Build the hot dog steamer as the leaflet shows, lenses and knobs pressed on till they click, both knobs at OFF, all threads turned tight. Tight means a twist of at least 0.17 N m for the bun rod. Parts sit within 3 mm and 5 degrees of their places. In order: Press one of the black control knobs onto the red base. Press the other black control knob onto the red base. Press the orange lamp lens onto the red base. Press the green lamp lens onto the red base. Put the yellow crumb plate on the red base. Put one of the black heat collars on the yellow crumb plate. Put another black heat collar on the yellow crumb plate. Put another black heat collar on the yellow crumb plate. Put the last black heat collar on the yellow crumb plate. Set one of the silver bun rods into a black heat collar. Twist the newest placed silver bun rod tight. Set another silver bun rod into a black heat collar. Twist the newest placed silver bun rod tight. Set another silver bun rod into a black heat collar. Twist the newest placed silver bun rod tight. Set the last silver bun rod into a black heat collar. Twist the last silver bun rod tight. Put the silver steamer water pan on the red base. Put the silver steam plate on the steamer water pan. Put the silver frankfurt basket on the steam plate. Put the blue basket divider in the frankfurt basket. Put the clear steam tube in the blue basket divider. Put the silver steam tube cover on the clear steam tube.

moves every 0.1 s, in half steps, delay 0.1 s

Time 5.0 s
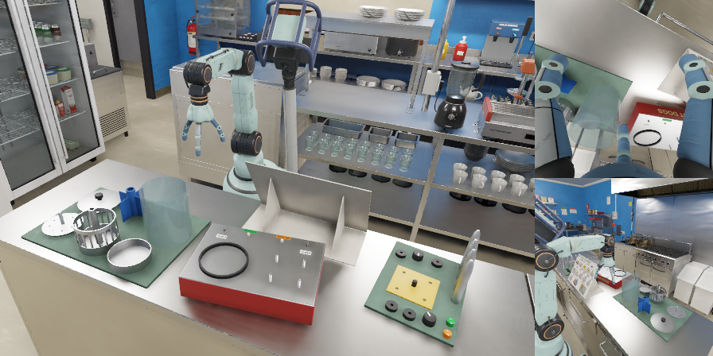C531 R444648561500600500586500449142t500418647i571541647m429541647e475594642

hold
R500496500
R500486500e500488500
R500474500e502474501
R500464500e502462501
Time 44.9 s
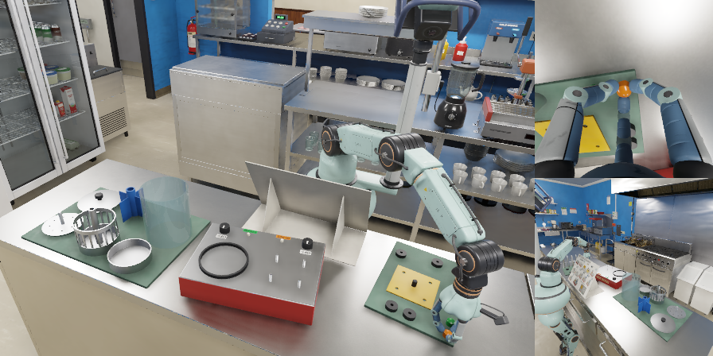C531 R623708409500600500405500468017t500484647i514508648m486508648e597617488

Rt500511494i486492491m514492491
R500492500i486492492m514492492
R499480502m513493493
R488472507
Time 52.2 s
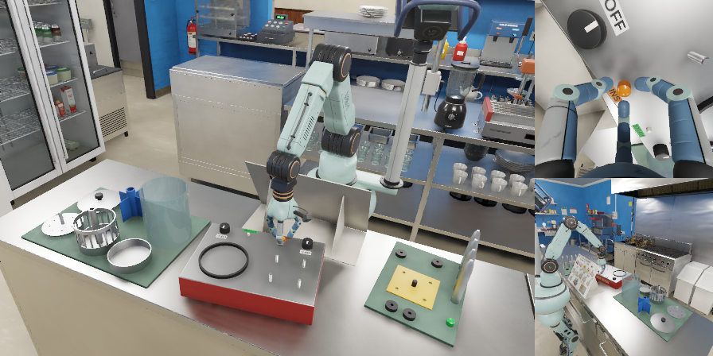C531 R516688478504600501405504468033t500475647i521513646m479512647e548566532

R523468487
R549470475
R573476460
R590486450
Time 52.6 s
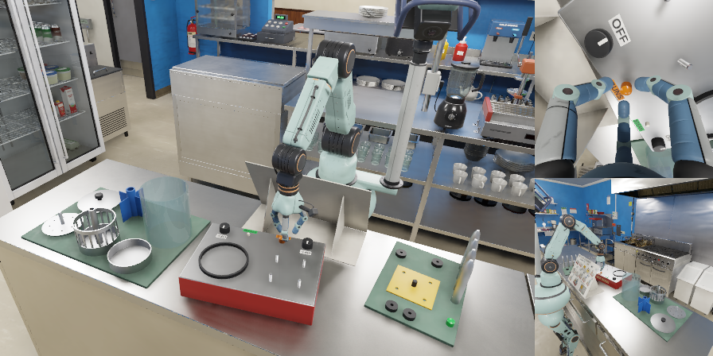C531 R521681476504600501405504468033t500475647i521513646m479512647e552564534

R597498447
R599506447500500500500
R597512447
R595516449497500501500
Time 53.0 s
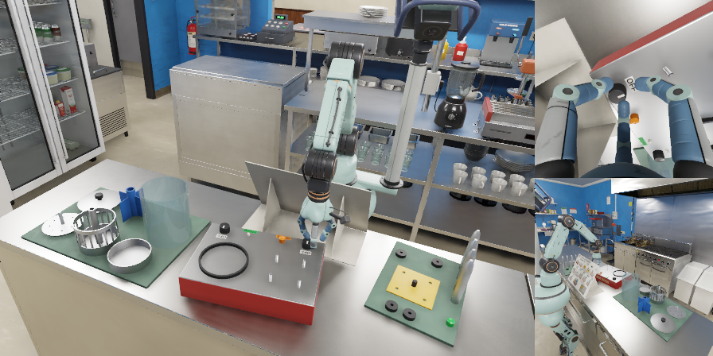C531 R542680464503600502405503468033t500475647i521513646m479512647e559564530

R597518447497500501500
R598520448
R599520447500500500500
R597520447499500502500
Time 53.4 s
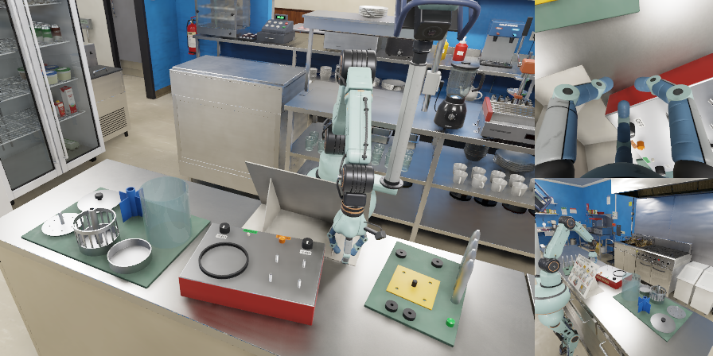C531 R563684453502600501405502468033t500475647i521513646m479512647e567568522

R599520447
R599520447
R598522448
R595522449497500501500
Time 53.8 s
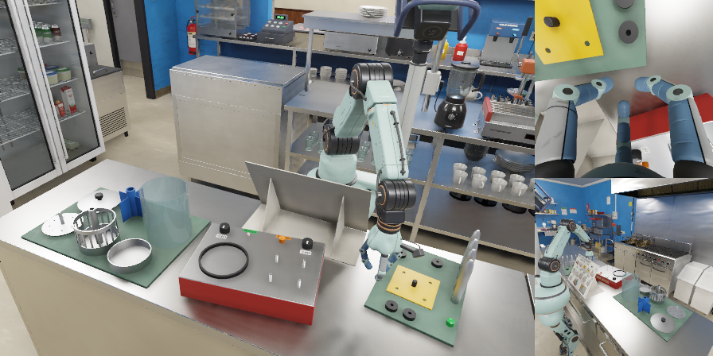C531 R585688442500600501405501468033t500475647i521513646m479512647e576575512

R598520448
R595520449
R595520449
R595520449
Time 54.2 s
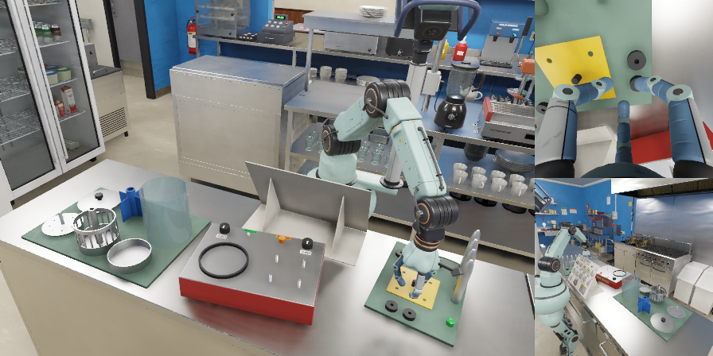C531 R606693431500600500405500468033t500475647i521513646m479512647e586586503

R593520450
R574516459
R554512471
R533506484
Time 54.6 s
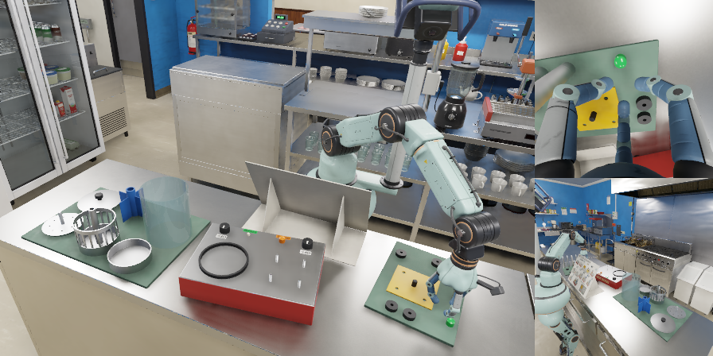C531 R625697420500600500405500468033t500475647i521513646m479512647e597600496

hold
hold
hold
hold
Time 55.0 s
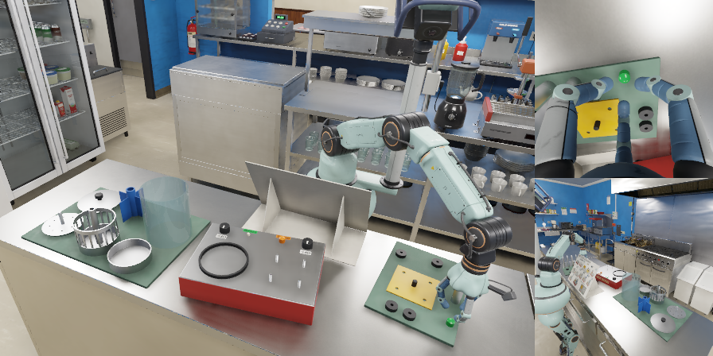C531 R629698418500600500405500468033t500475647i521513646m479512647e599604494

R500512500
R500524500
R498534499
R499538497
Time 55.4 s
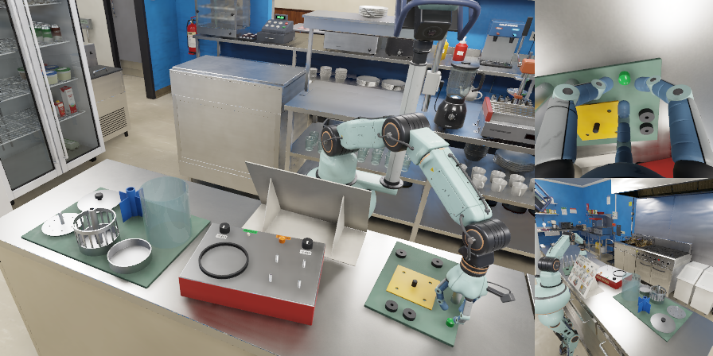C531 R629700418500600500405500468033t500475647i521513646m479512647e600605494

R500536500
R500526500
R500514500
hold
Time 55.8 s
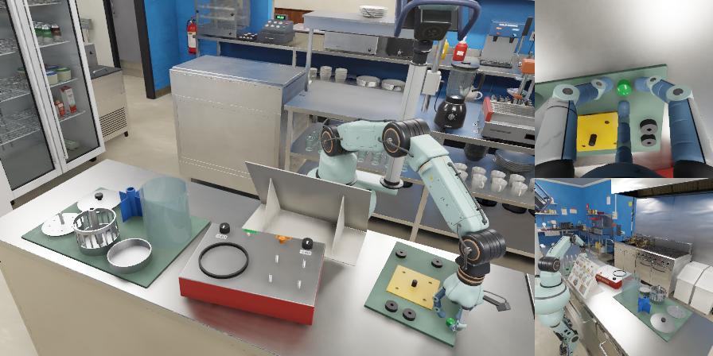C531 R629707418500600500405500468033t500475647i521513646m479512647e600608492

hold
Rt500505500i496498500m504498500
hold
Rt500505500i496497500m505498500
Rt500505500i496497500m505497500
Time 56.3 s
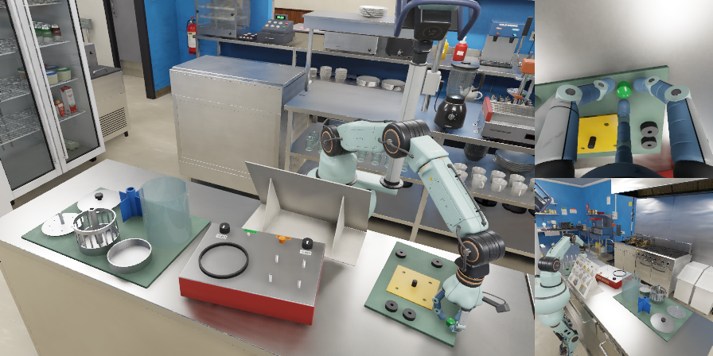C531 R629708418500600500405500468027t500479647i519511646m481511647e600608492

Rt500505500i496497500m504497500
Rt500505500i496498500m505497500
Ri496498500m502499500
Rt500503498i497498498m504498498
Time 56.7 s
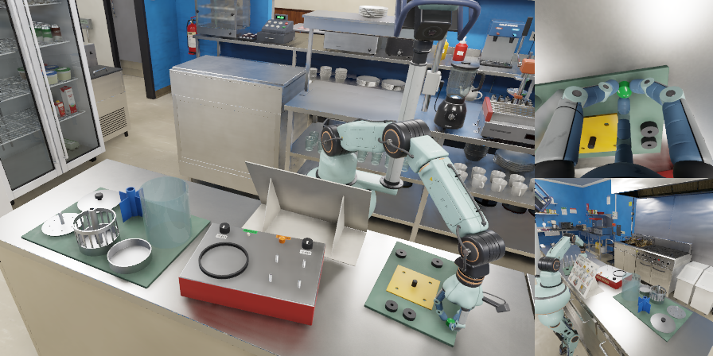C531 R629708418500600500405500468017t500484647i515509647m485509647e600608492

Rt500507496i492495495m509494495
Rt500511494i487492492m514492491
R500498500m514492492
R500486500i487493493
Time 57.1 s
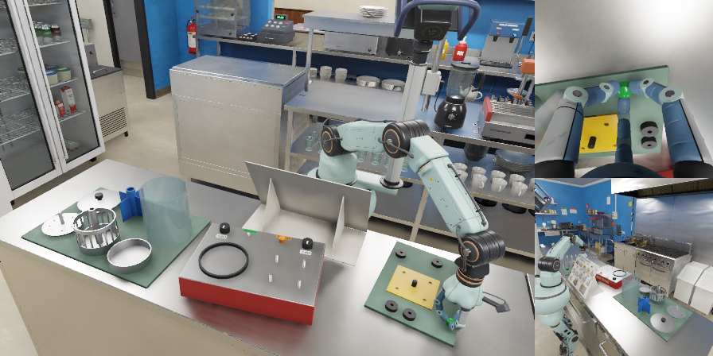C531 R629708418500600500405500468015t500485646i514508646m487508646e600608492

R496474502
R482474509
R463476516500502500500
R439476529
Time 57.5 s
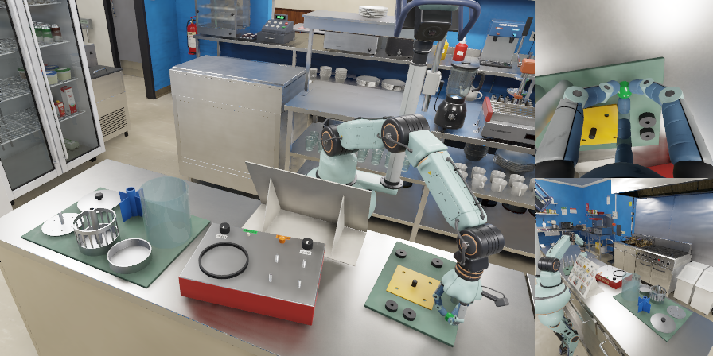C531 R626703419500600500405500468015t500485646i514508646m487508646e599605493

R421476538502502501500
R410476543
R407476543
R405476544500502500500
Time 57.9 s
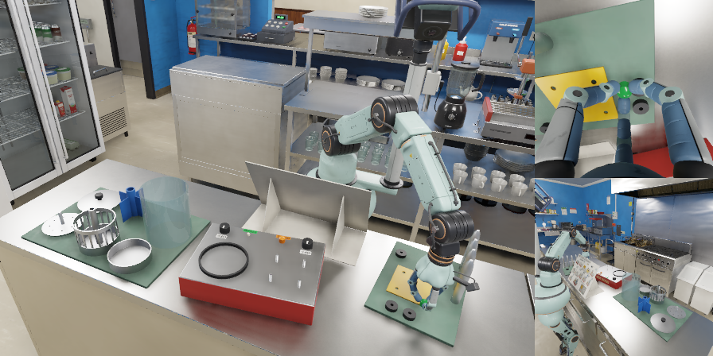C531 R609698427500600500405500469015t500485646i514508646m487508646e590592499

R407478543
R407478543502502501500
R407478543502502501500
R406478542502502501500
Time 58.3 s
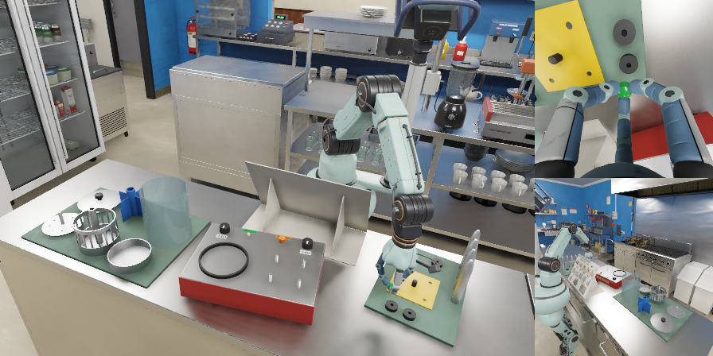C531 R588693437500600500404500470015t500485646i514508646m487508646e579581507

R407480543502502501500
R407480543
R407480543502502501500
R405478544502504501500
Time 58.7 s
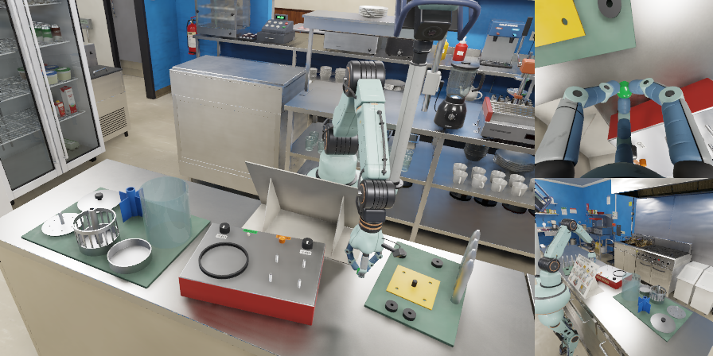C531 R568689446500600500404500471015t500485646i514508646m487508646e570573515

R403480545
R403480545m512491493
R407480543500502500500
R405482544
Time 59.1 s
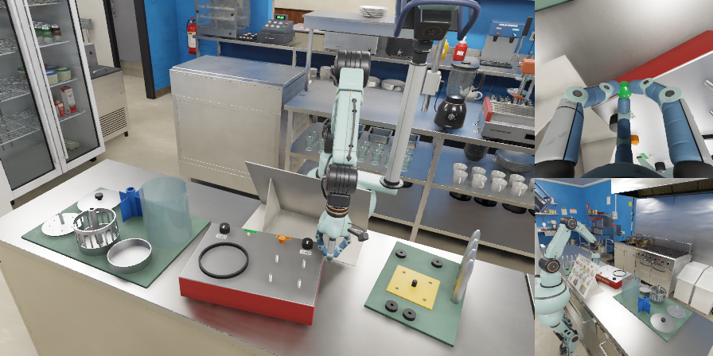C531 R547684456501600500404501473015t500485646i514508646m487508646e562568523

R406484545501502503500
R406486545
R408488546502502501500
R405492547
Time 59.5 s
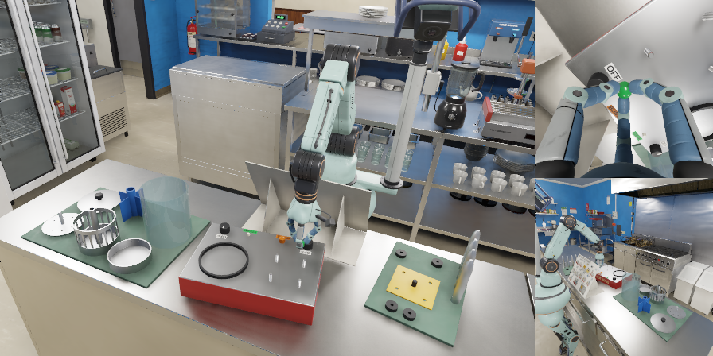C531 R527681466500600500403500475015t500485646i514508646m486507646e555566529

R404492548
R407494548
R410494547
R413496545501502503500
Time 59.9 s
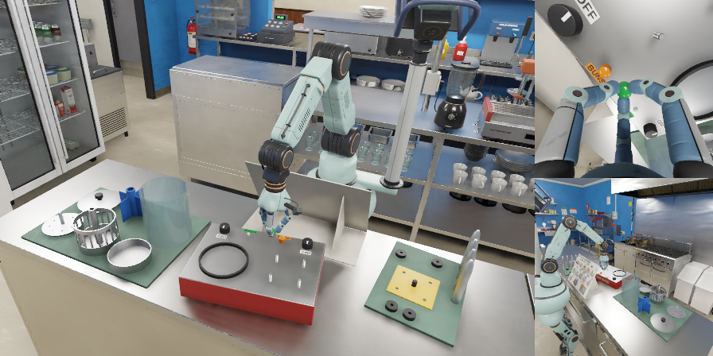C531 R506679476501600500403501475015t500485646i514508646m486507646e548565534

R420496542
R439498533
R460498519500500500500
R482500509
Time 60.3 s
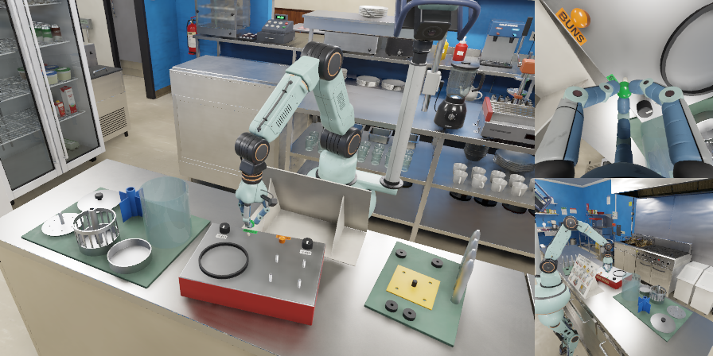C531 R491678484500600500403500476015t500485646i514508646m486507646e541566536

R495500504
Rm513493493
hold
R501502498
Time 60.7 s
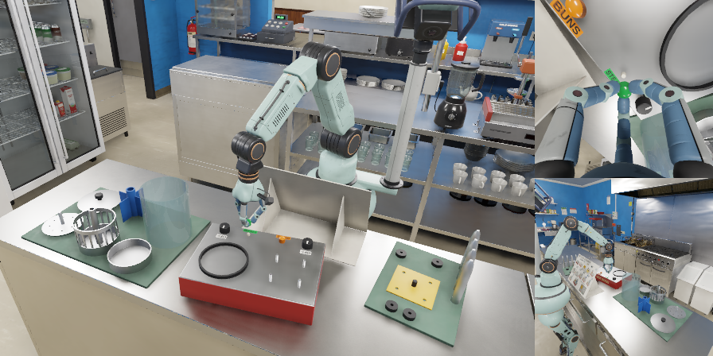C531 R489678485500600500403500476015t500485646i514508646m487508646e540567537

R500518500
R502536501
R502542501
R502536501
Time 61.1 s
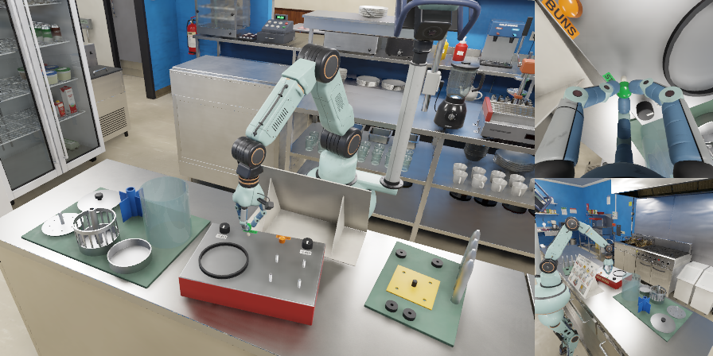C531 R490683485500600500403500476015t500485646i514508646m487508646e539568535

R500528500
R500518500
R500510500
hold
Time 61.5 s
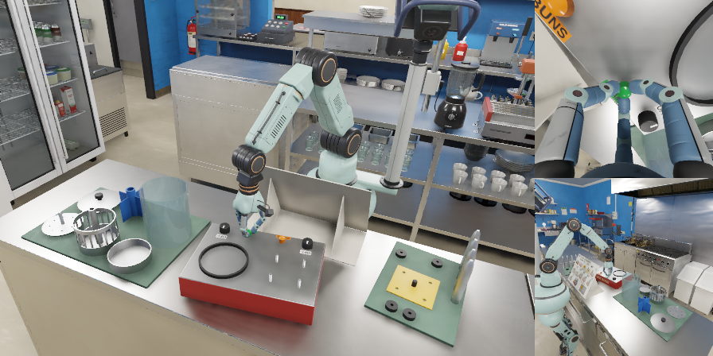C531 R490689485500600500403500476015t500485646i514508646m487508646e537570533

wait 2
Rt500517491i478487486m522487486
Rt500527483i468481473m532481473
R500506500t500529481i466480470m534480470
R500512500m534480470
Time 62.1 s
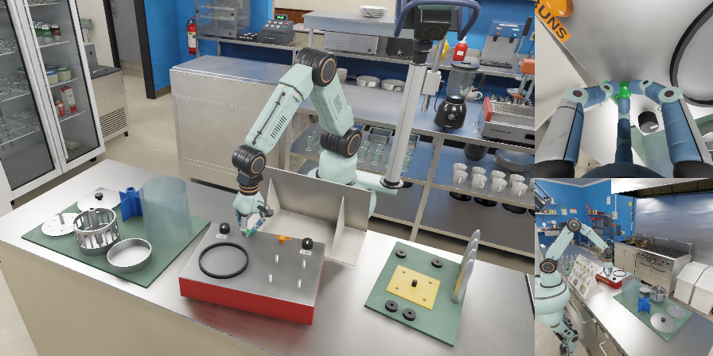C531 R490689485500600500403500476013t500486646i513507646m487508646e537570533

R500518500
R500522500i466481471
R500528500t500528481
R498530499
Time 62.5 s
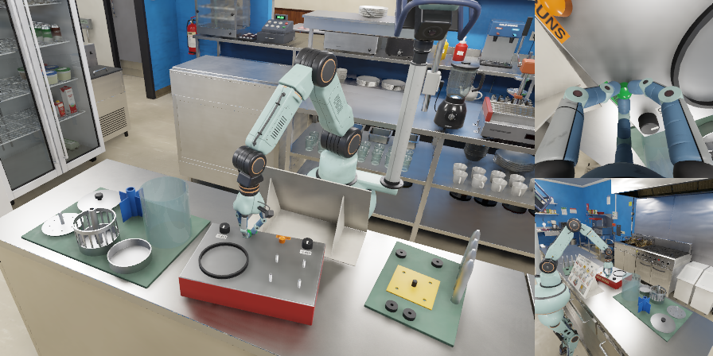C531 R490690485500600500403500476012t500487645i513507645m487508645e536570532

R498530499
R498530499
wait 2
R498520499
R498510499
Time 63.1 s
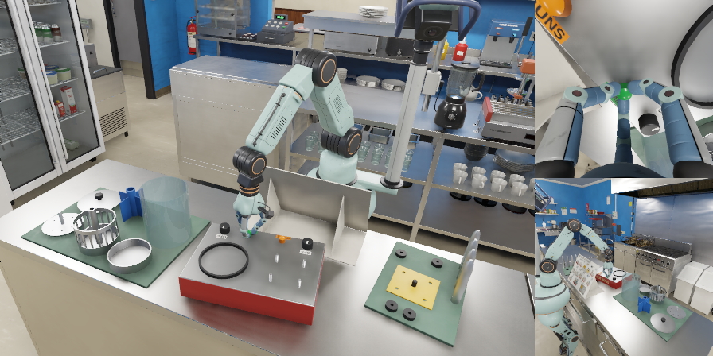C531 R490690485500600499403499476012t500487645i513507645m487507645e536571532

R498502499
R498496499
R500496500
R500496500
hold
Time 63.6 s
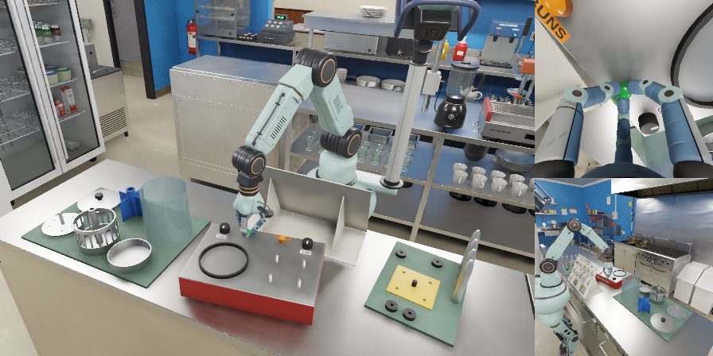C531 R490689485500600500403500476013t500487645i513507645m487507645e537570533

hold
Rt500515492i481489488m520489488
R500494500t500501500i499500500m501500500
Rt500498500i502501500m498501500
Rt500497499i503502499m497501499
Rt500493499i506503499m494503499
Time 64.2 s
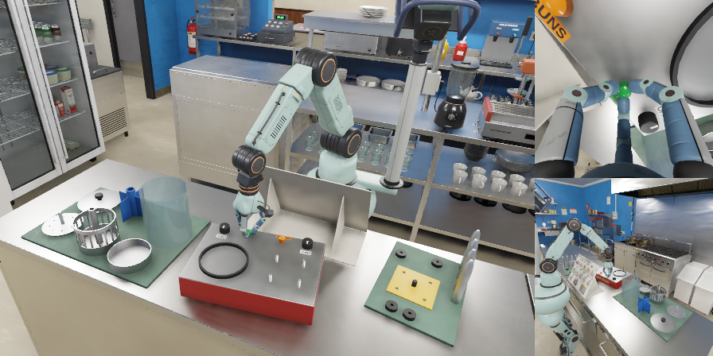C531 R490689485500600500403500476017t500484646i515508646m485508647e537570533

Rt500492500i506504500m494504500
Rt500494501i504503501
Ri502502501m498502501
Ri501501501
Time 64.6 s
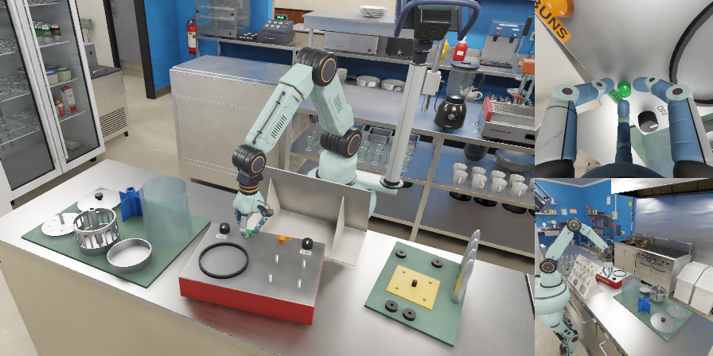C531 R490689485500600500403500476031t500476646i521511645m479512646e537570533

hold
R500494500
R500482500
R508474498
R525476495500502500500
